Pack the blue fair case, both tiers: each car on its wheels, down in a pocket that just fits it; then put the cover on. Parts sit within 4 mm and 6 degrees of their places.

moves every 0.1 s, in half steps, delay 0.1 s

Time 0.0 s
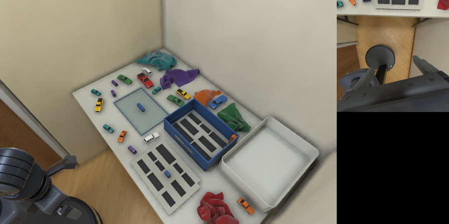C552 R425642290501600500583500445110e342566291

hold
R500494500
R500480500e500482500
R500464500e500464500
R500456500e500456500
R498460501e500458500
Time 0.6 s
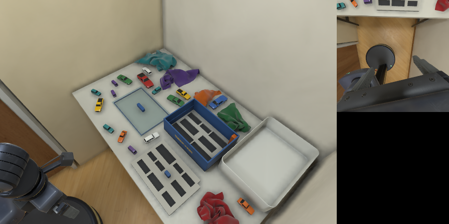C552 R425635290501600500583500445110e342559291

R498470501e500464500
R500488500
hold
hold
hold
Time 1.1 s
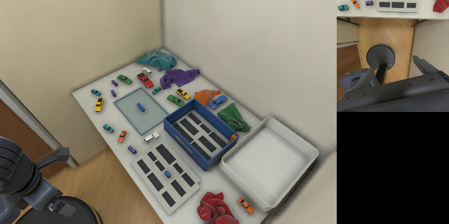C552 R425632291500600500583500445110e342555291

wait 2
B504499498
B511497496
R501500502 B520494493
B528492490
B535490487
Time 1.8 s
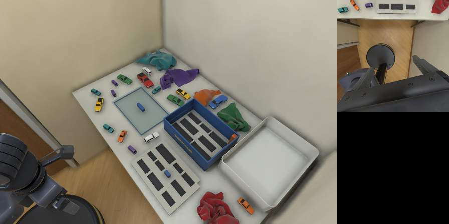C552 R428631292501600500583500444110e346555293

B541489484
B547486482
B552485480
B557483478
B562482476
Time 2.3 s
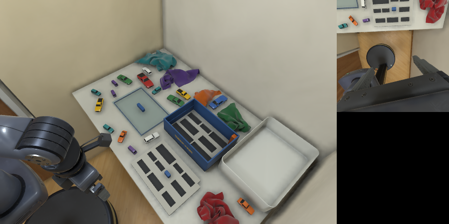C552 R451631301501600500578500438110e371555310

B565481475
B565481476
B566480475
B565480475
B564481476
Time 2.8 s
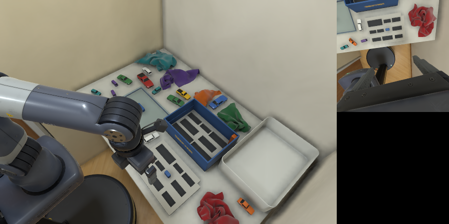C552 R479631311501600500573500431110e398555325

B563481476
B560482477
B555484479
B549486481
B546487482
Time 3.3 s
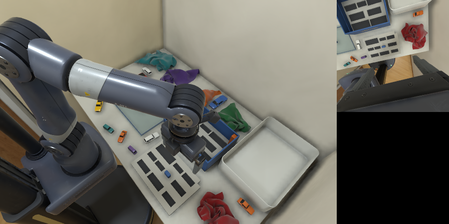C552 R509632318500600500566500425110e429555339

B538489486
B531491488
B524493491
B516496494
B508498497
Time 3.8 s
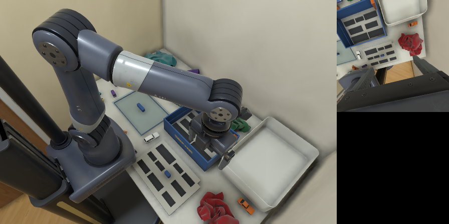C552 R527632321500600500562500422110e448555346

hold
hold
hold
hold
hold
hold
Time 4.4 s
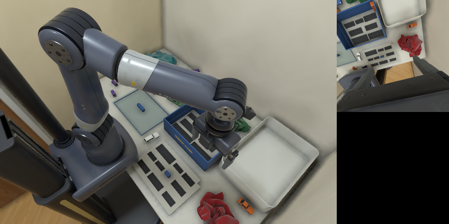C552 R529631321501600500562500421110e450555347

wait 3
R497514504500500500460
R496530511500500500460
R489546532500500500460
R482558556500500500460
R474560576500498500460
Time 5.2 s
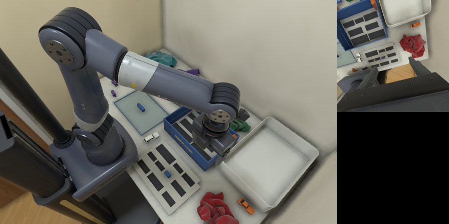C552 R526641328500600500562500421079e449555348

R470554587500498500460
R470548591500498500465
R468544592
R469542594
R469540594502498499500
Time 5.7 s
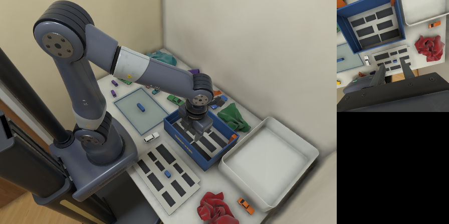C552 R519654351500600499563499422039e445554352

R468538597
R468536597
R470534596502498499500
R469534599
R468536600
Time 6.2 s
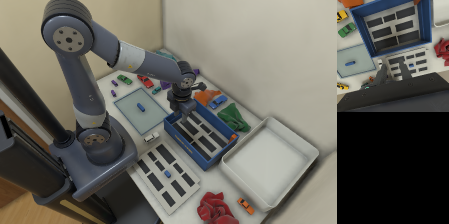C552 R509666381501600500564499423035e446554358

R470534596501498502500
R469534599
R470534600503498501500
R469534599
R469536599
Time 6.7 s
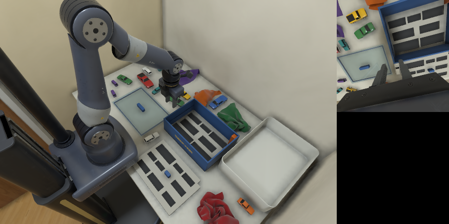C552 R501674405500600500565500424035e452556367

R471536598502498499500
R471536598
R470538596
R471540598503498501500
R472542595
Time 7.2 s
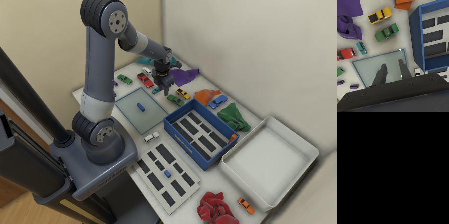C552 R491686435501600500566500425035e458564389

R472546595
R473550592
R473556588500498500500
R478562576
R483564560503498501500
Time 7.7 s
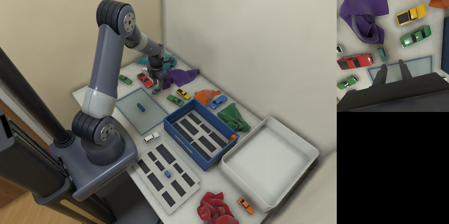C552 R484699457500600499567499426035e459575406

R490554537
R497536515
R500516504
hold
hold
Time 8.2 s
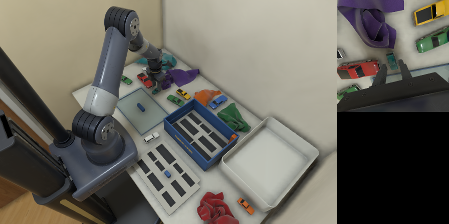C552 R482710464500600501567500426035e461585416

hold
hold
hold
R500498496
hold
hold
R501498497
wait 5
R499506498
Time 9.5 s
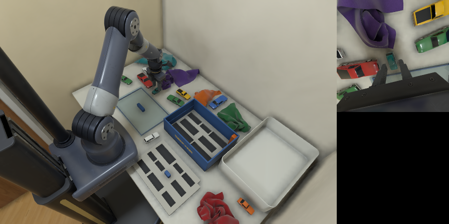C552 R482710464500600501567500426035e461585416

R499514498
R497522499500502500500
R496524500
R497520499500502500500
R499514498
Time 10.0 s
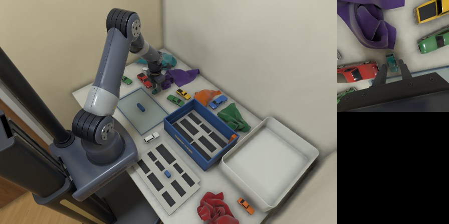C552 R482715464500600500567500425035e462588418

R499508498
hold
hold
R501498497500500500465
hold
hold
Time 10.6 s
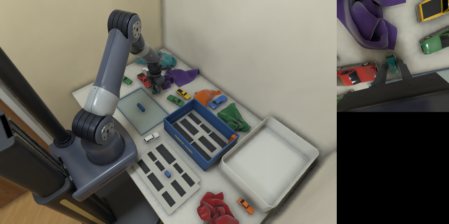C552 R481717464500600500566500425031e462589419

hold
hold
hold
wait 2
R499486498
R501470497
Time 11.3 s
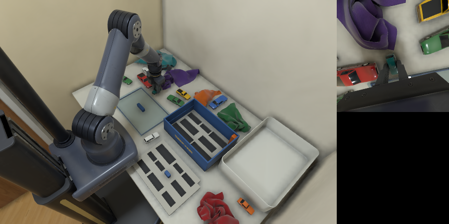C552 R481717464500600500566500425025e462589419

R504444491502496499500
R513426482500492500500
R529420465500480500500
R544428450500470500500
R557444435500462500500
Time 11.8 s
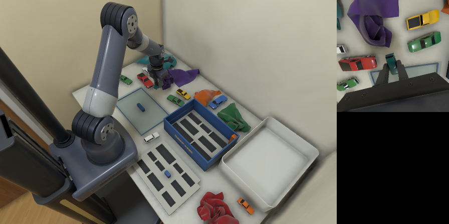C552 R486700459500600501574500433025e460579410

R562460428498458501500
R566472426498456501500
R567480425500456500500
R568486423499454498500
R568490423499454498500
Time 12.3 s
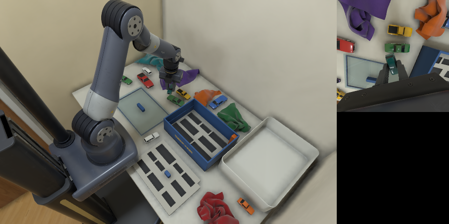C552 R504691440499600501595501468025e466571395

R568492423500452500500
R569492424500454500500
R571494423499454498500
R569498424499454498500
R567508424500452500500
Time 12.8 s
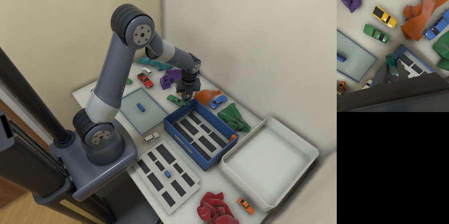C552 R526689417500600501599500517025e477570383

R566516426500454500500
R560526433499458498500
R552536440499464498500
R544542450499470498500
R536546461499476498500
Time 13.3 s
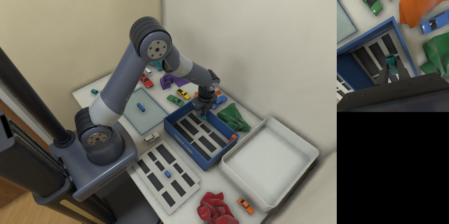C552 R541696400499600501587500549025e486575377

R527556469500480500500
R520558477500486500500
R511546486499492498500
R504532494
R499516498
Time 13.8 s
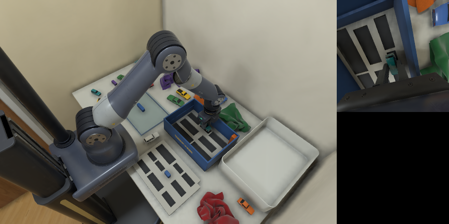C552 R547710394500600500579500561025e497584376

hold
hold
R499498498
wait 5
R498500501
hold
R497498499
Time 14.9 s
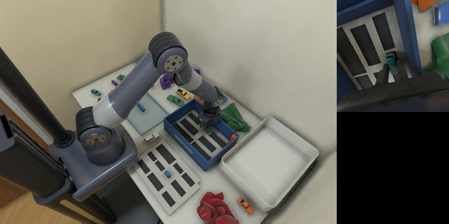C552 R547712394500600500579500561025e498586376

hold
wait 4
R501500502502498499505
R504502503
R503502501
R501502502
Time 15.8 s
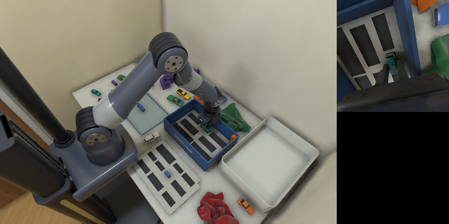C552 R547712394500600501579499562025e498586376

R500504500
R500508500
R500512500
R499512498
R497506499
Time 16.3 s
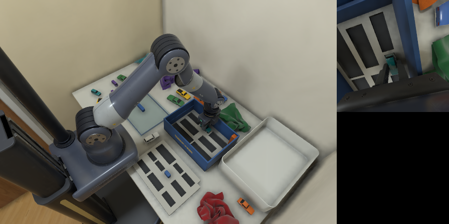C552 R547715395500600501579499562025e500588377

R497502499500500500510
R497502499500500500506
hold
hold
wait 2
R499486498
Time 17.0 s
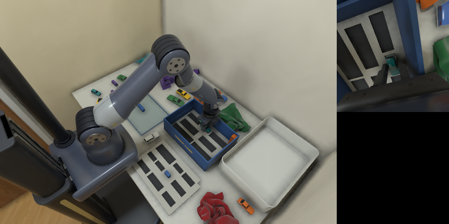C552 R547715395501600501579499562031e500588377

R499468498
R499442498
R496422502
R487410514
R473412527
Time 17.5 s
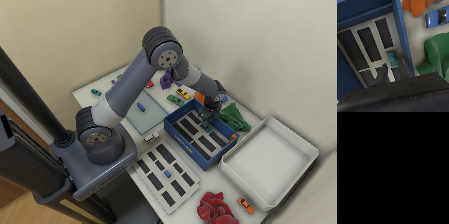C552 R546699396501600501579499562031e491578375

R454428546
R440450562500502500529
R435470571
R433482572
R430488574
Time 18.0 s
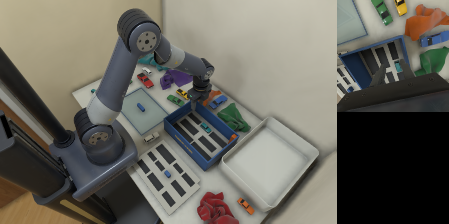C552 R530686413501600500579499561052e477570380

R430494574501502502500
R429500577
R430504574
R429506577
R431506576500502500500
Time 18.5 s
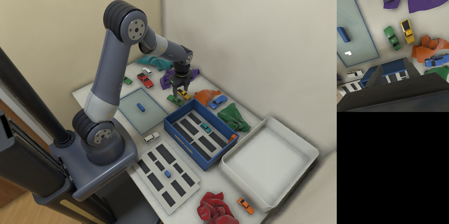C552 R511686434501600500580499560060e468569390

R430508574
R430510574
R430514574
R432516573501502502500
R433516575
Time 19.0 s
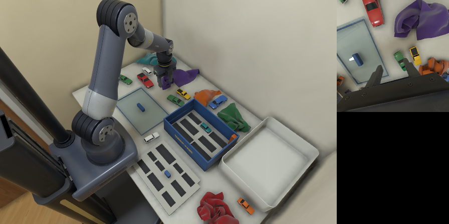C552 R493689453501600500580500559060e462571399

R433518572
R433520570
R432522573502502499500
R433528572
R434534569
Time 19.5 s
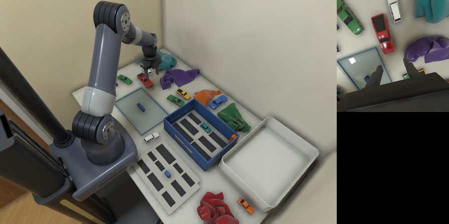C552 R472696476501600500581499558060e453581416

R445542559501502502500
R458548546
R476544523
R492530506
R501514497
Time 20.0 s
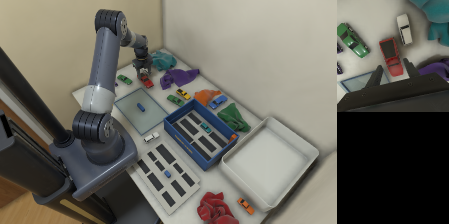C552 R463707486500600500582500557060e449591425

hold
hold
hold
R499498498
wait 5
R501498497
hold
R501498497
hold
R501498497
hold
R501500497
R498508496
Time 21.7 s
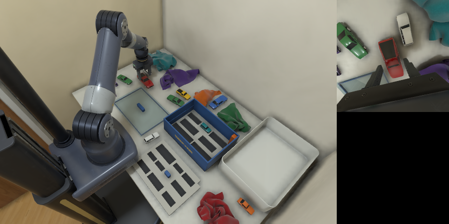C552 R463708486500600500582500557060e449592426

R498518496
R498526496
R501528497
R501522497
R499512498
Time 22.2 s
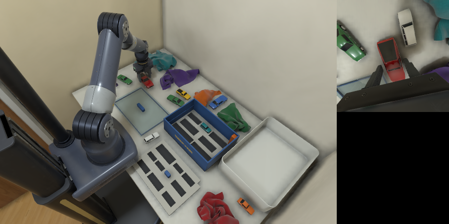C552 R463714486500600500582500557060e450595428

R499504498
hold
R501498497502500499460
R501498497502500499460
R499498498500498500460
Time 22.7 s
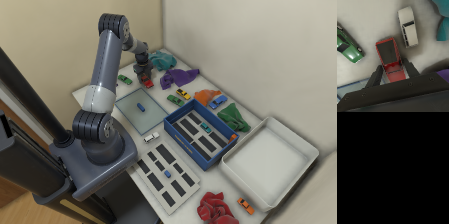C552 R463716486500600501582499557055e450596428

R499500498500500500490
R499500498500500500490
R499500498500500500490
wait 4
R501486497
R500470496
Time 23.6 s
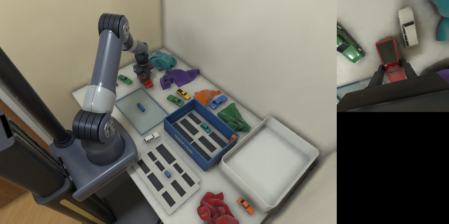C552 R463716486500600501582499558050e450596428

R506444486
R514424475
R524422454499500503500
R532430434
R539444422498498501500
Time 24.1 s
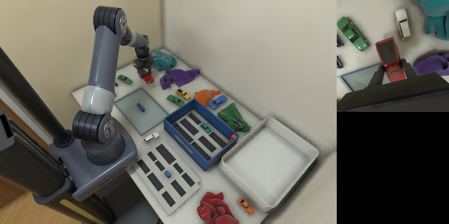C552 R467699479499600501582500558050e451581416

R543452417
R544460415498498501500
R545464412496498502500
R548468408
R549472410498500501500
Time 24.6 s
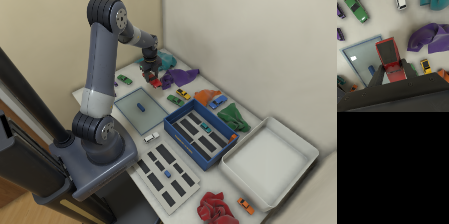C552 R479688456498600499581502559050e455569399

R548476408499500503500
R548478408498498501500
R549480408498498501500
R548482408
R549486406496498502500
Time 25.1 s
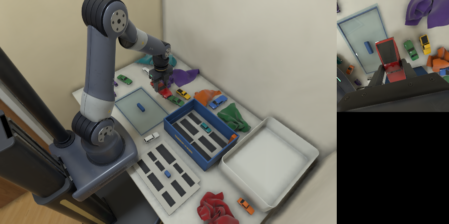C552 R493682431497600498580504560050e458562384

R549490406
R549494408
R549500408498500501500
R549508408496498502500
R547518411
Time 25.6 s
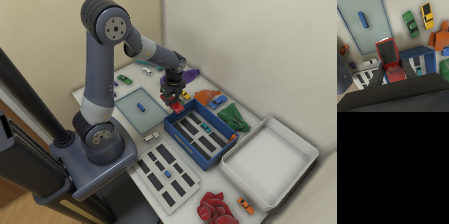C552 R505680408495600497579505561050e461560375

R542538420498500501500
R537558432
R523570457498498501500
R511576481
R504574495
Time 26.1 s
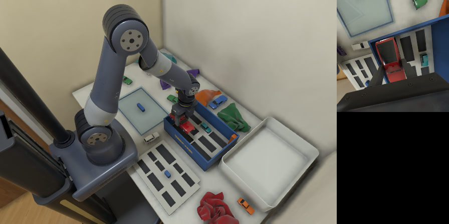C552 R515693388494600496579508561050e474565371

R499570498
R500552500
R500534500
R500514500
hold
